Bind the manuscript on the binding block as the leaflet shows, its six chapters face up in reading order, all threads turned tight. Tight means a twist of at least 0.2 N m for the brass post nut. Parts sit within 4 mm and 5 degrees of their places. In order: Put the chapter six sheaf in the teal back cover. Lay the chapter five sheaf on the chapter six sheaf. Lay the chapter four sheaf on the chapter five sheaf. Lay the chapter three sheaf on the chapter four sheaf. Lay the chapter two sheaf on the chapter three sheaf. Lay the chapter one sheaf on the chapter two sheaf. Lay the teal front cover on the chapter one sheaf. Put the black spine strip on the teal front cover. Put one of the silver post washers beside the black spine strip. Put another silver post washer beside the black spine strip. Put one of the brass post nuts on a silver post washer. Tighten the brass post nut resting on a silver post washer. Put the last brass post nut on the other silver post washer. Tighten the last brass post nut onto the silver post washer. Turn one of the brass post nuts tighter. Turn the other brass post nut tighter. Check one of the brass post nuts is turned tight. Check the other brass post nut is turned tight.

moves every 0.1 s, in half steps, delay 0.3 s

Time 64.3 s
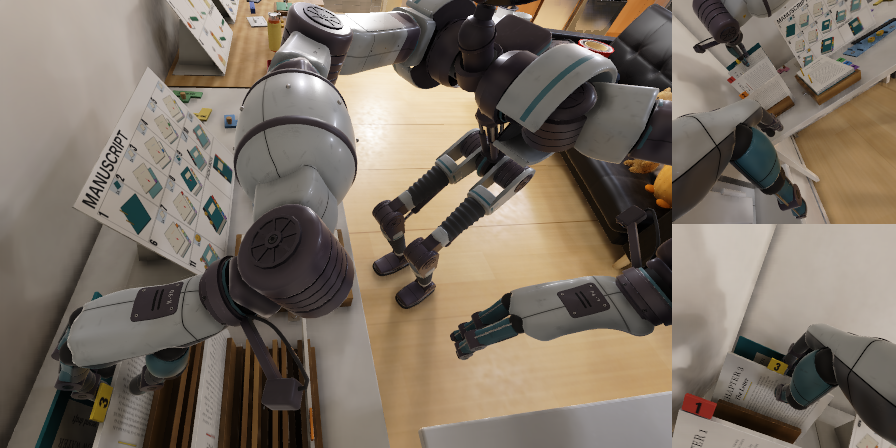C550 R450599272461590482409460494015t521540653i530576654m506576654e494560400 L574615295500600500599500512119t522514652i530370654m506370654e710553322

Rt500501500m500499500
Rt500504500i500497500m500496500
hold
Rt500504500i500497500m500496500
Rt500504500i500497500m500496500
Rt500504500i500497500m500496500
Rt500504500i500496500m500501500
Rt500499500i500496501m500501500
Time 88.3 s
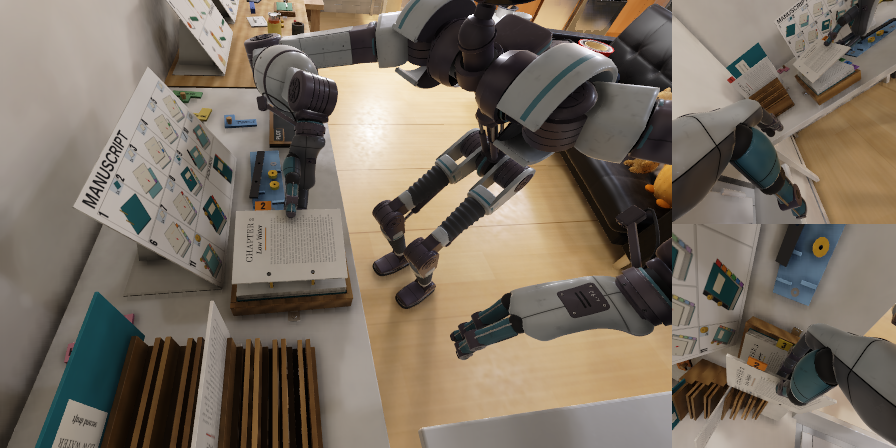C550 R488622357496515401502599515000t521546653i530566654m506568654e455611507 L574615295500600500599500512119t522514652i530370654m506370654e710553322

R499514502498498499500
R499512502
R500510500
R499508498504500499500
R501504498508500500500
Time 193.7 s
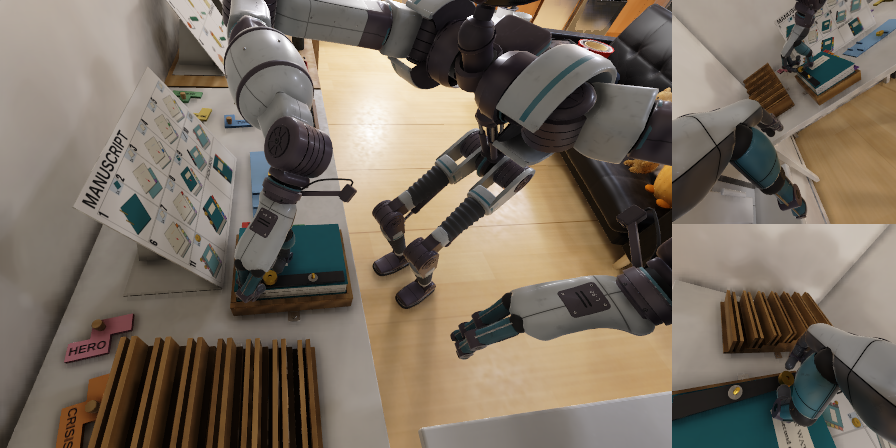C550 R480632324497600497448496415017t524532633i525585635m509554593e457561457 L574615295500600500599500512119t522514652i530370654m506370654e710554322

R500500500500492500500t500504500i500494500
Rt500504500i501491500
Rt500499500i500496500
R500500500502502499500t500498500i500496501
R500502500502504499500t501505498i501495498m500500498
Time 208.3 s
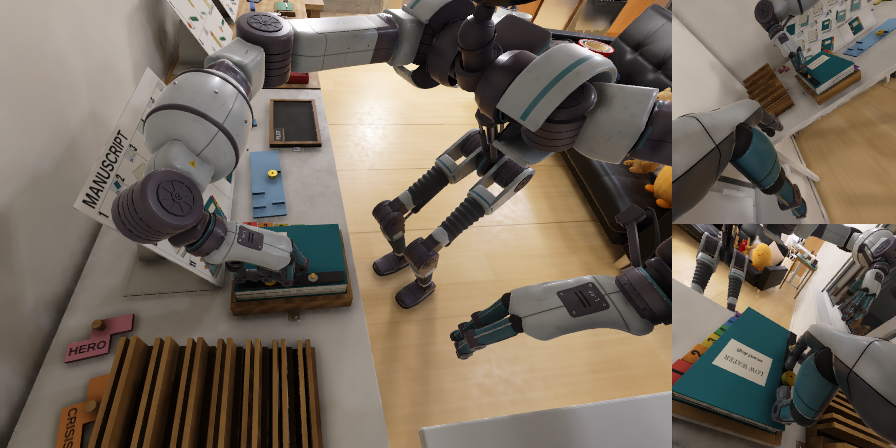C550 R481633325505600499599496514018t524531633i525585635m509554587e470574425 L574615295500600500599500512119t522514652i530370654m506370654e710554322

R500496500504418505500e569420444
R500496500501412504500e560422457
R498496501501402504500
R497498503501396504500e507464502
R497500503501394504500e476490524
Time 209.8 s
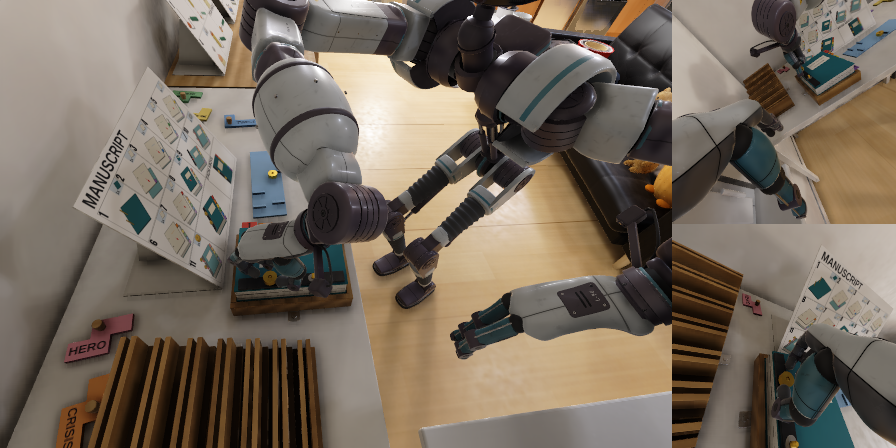C550 R480633325497600502401497510017t524532633i525585635m509554593e470554430 L574615295500600500599500512119t522514652i530370654m506370654e710554322

R500500500496412499500
R501498502497432497500
R500498500497462497500
hold
R502500499498498499500
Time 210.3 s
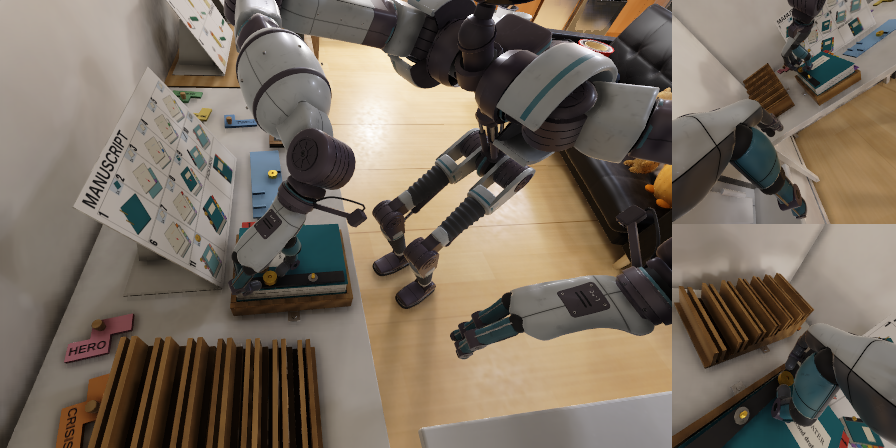C550 R479633325497600499425497433017t524532633i525585635m509554593e460555449 L574615295500600500599500512119t522514652i530370654m506370654e710553322

hold
hold
hold
R500500500500496500500t500503500i500497500
R499500498500492500500t500504500i501493500
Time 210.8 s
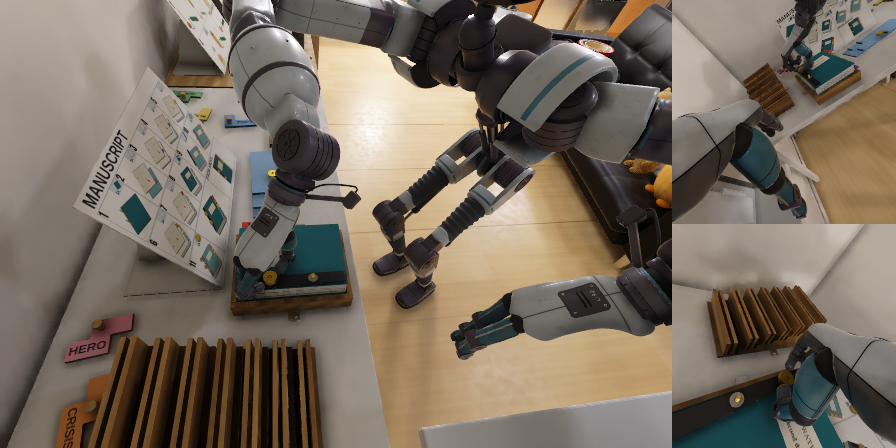C550 R480633325498600497438497422017t524532633i525585635m509554593e458557454 L574615295500600500599500512119t522514652i530370654m506370654e710553322

Rt500504500i501495500
R500500500t500498500i501495500
R500500500500504500500t500498500i499500500
R500500500500506500500t501505498i501494498m500500498
R500500500500510500500t501511496i502490495m500499496
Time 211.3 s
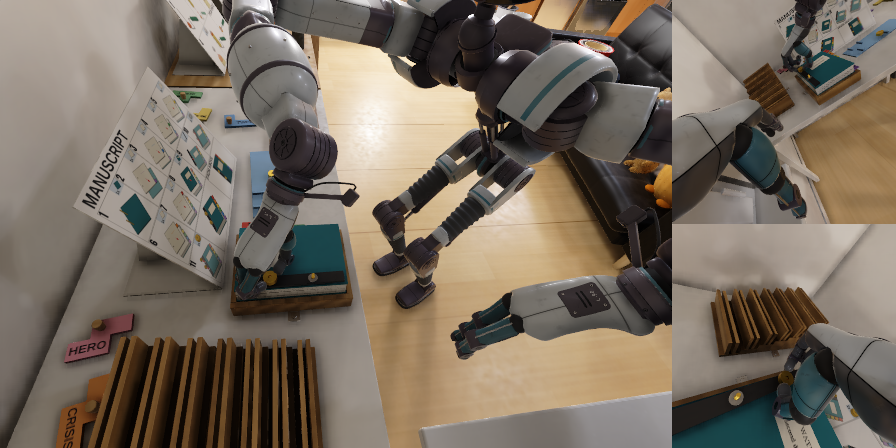C550 R480633325498600497440497420011t524535633i526579635m509554593e458557455 L574615295500600500599500512119t522514652i530370654m506370654e710553322

R500500500500514500500t501513495i502488494
R500498500500522500500t501513495i502487494m500500496
R500498500500532500500t502515494i503486494m500500496
R500498500500544500500t502517493i503485493m500500496
R502500499500556500500t502515494i502487494m500500496
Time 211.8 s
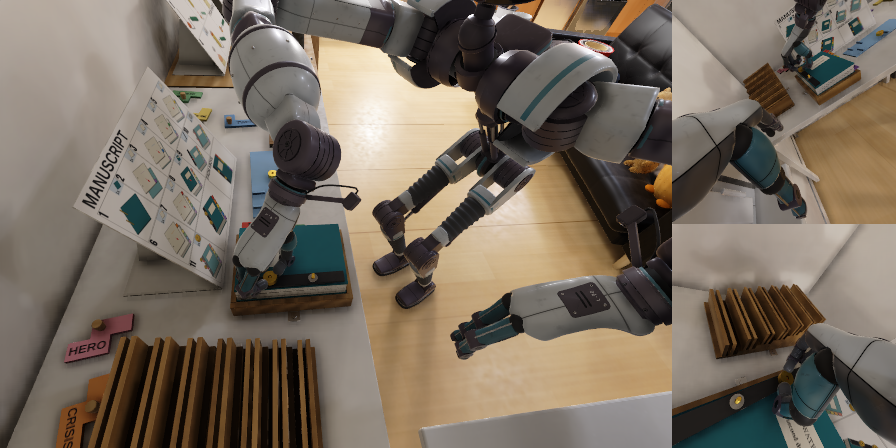C550 R480633325498600497433497426008t524536632i527576634m509553589e459556452 L574615295500600500599500512119t522514652i530370654m506370654e710553322

R502500499501574502500t503517493i502485493m500500496e537486422
R502500501501592502500t504517492m500500496
R502500501502600501500m500501497
R502500499502600501500t504516493i502486493m500501498e553514405
R502500499502600501500e549540410
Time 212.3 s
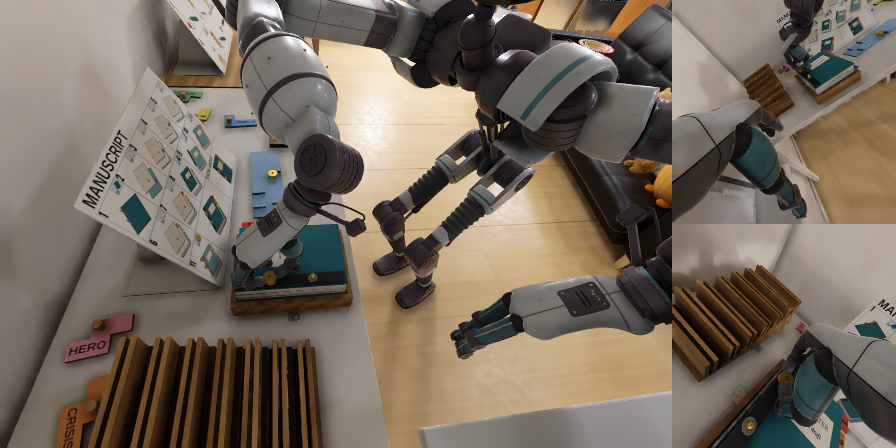C550 R480633325498600498404497471007t523537633i527576635m509554582e466555437 L574615295500600500599500512119t522514652i530370654m506370654e710554322

R500502500502602501500t503514494i501487494m500502498
R501502502504602499500i501488494e553520426
R501502502504600499500t503513494m500501499e564474429
R502500501502600501500i502489495e567462436 Le500500500
R501500502502600501500e561474444 Le500502500
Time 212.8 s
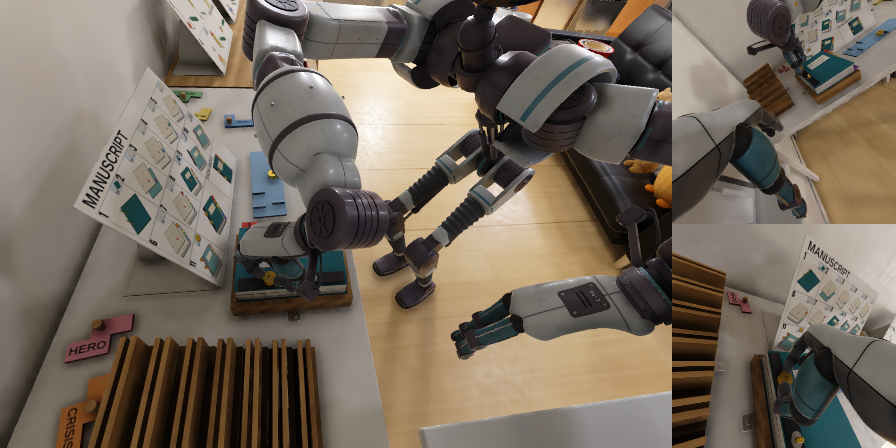C550 R480633325498600500415498552008t523537633i527575635m509555579e475562419 L574615295500600500599500512119t522514652i530370654m506370654e710554322

R500500500502600499500e550488456 Le500502500
R498500501499600498500e529504472 Le500502500
R498500501498602499500
R499500502499602498500e473546514
R499502502499600498500e446568537
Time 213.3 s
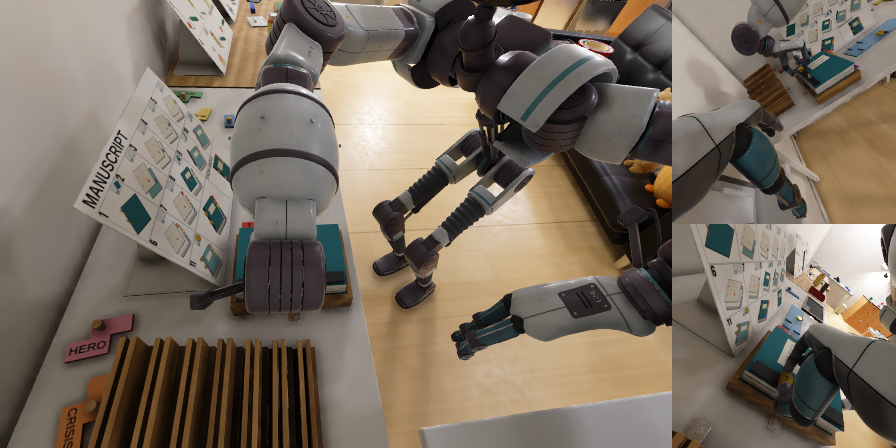C550 R481633325500600504491496600009t524536633i527575635m509556578e491557404 L574615295500600500599500512119t522514652i530370654m506370654e710554322

R497504503499600498500e428578561
R495504504498602499500
R497504503498602499500
R497504503498602499500
R497504503495602497500
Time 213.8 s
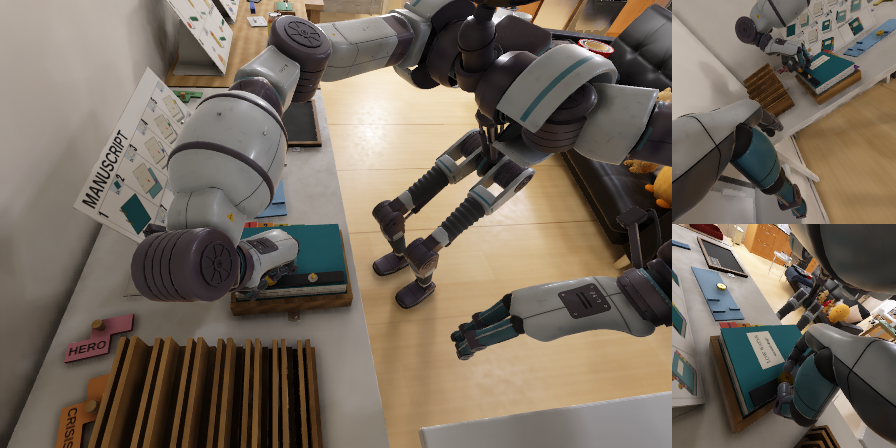C550 R481633324502600503574497567009t523536633i527575635m509556578e484570408 L574615295500600500599500512119t522514652i530370654m506370654e710554322

R497504503495602497500
R495502504495600497500
R497502503496590499500
R497502503496574499500t505514494i502488494
R497502503496558499500
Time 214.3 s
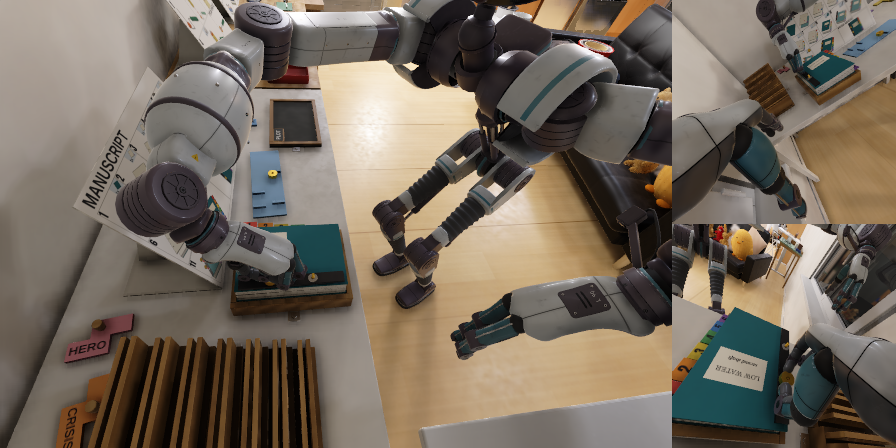C550 R481632324503600501598497479009t523537633i527576635m509556578e465570433 L574615295500600500599500512119t522514652i530370654m506370654e710554322

R497502503496542499500
R499502502496524499500
hold
R499502502
hold
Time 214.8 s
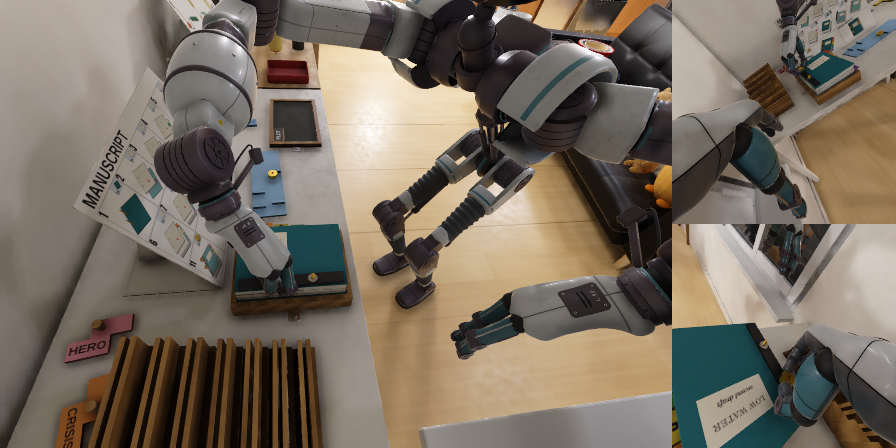C550 R481633324503600498567497426009t523537632i526576635m509556578e458561452 L574615295500600500599500512119t522514652i530370654m506370654e710554322

Rt503510496i502490495
Rt501503499i501496499
Rt499500500i500501500
Rt500499500
Rt500499500
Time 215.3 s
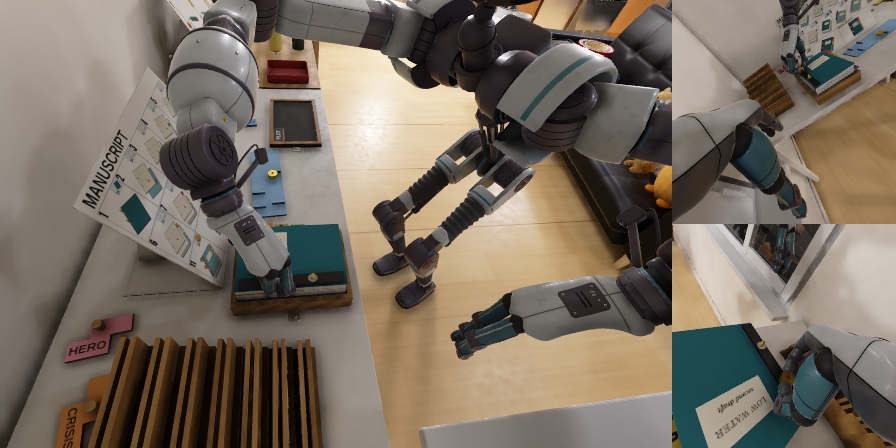C550 R481633324503600497565495424009t524537632i526576635m509556578e458560453 L574615295500600500599500512119t522514652i530370654m506370654e710554322

Rt501498500i500501500
Rt500496500i499503500
Rt501493501i499507500m500499504
Rt500496501m500498508
Rt501499501m500498509
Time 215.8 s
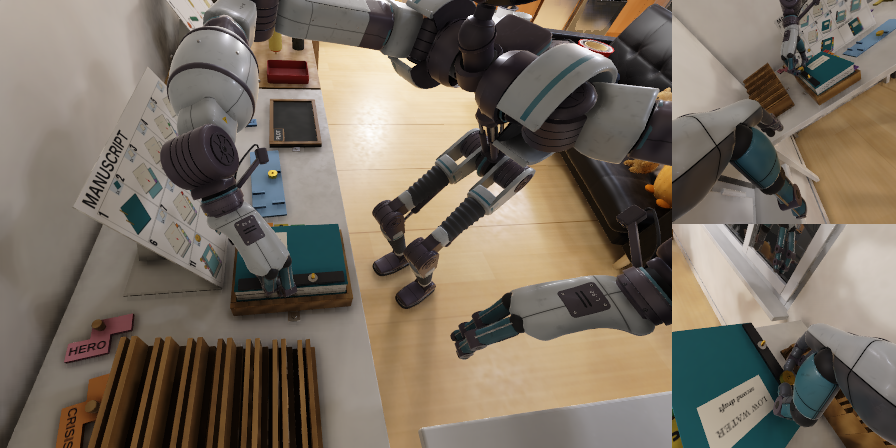C550 R481633324503600497564496424012t523535632i526579635m509556578e458560454 L574615295500600500599500512119t522514652i530370654m506370654e710554322

Ri500501500m500499509
Rm500500506
Rm500501504
hold
hold
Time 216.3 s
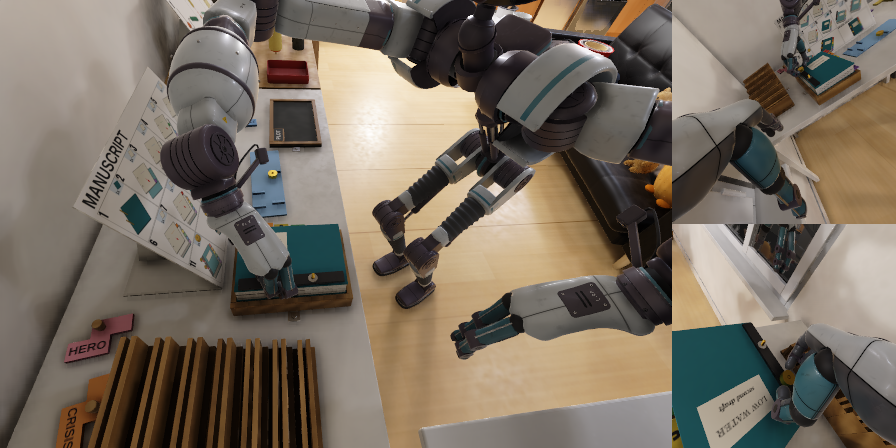C550 R480633324503600497564496424018t524531634i525585635m509554590e458560454 L574615295500600500599500512119t522514652i530370654m506370654e710554322

R501482502501498502500t500499500i500501500m500500501
R499466504501494502500
R499466511500486500500
R497482518500478500500
R497492524502470499500
R495492526502466499500
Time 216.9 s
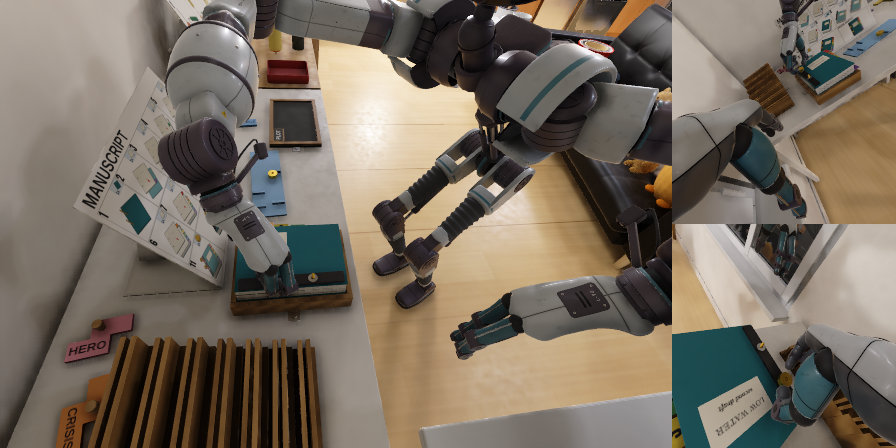C550 R480629325502600497566496425019t524531634i525586635m509554593e458558454 L574615295500600500599500512119t522514652i530370654m506370654e710554322

R495494526502464499500
R498494528502462499500
R498494530502462499500
R496494530502462499500
R496494528502462501500
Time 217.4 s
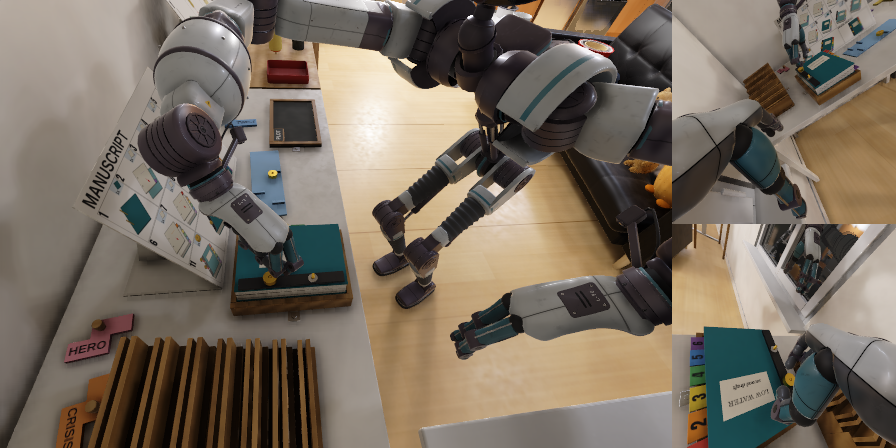C550 R479625332503600497586496449020t524530634i525586635m509554593e457564453 L574615295500600500599500512119t522514652i530370654m506370654e710554322

R496494528502460501500
R496492528502460501500
R498494530504462501500
R498494530504462501500
R496494528502462499500
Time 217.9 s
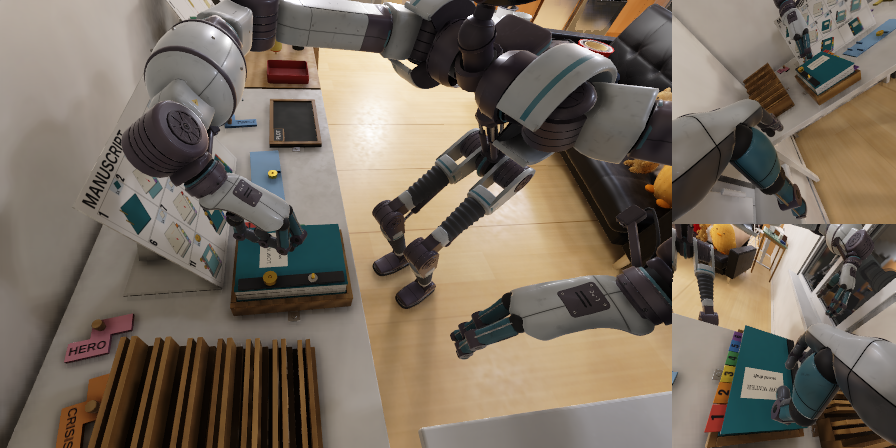C550 R478624339503600498598497479020t524530634i525586635m509554593e458565451 L574615295500600500599500512119t522514652i530370654m506370654e710554322

R496492528502462499500
R496492530502462501500e506490486
R498494530502460501500e507486489
R498494528502460501500
R498496528502462501500
